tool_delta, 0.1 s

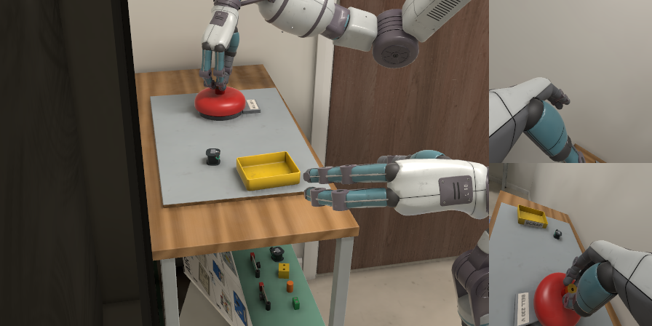R -54 595 1400, -1 100 -1, -43 -2 -90, 14, tips 20 40 153, 33 74 154, 8 76 154. L 148 442 726, -63 33 70, 77 16 61, 119, tips 21 13 152, 30 -130 154, 6 -130 154. Base. Camera 684, 0 51 86, 100 0 0

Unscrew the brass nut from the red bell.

R501502500500500500486t501503499i500499499m500498499 L500500500 B500500500
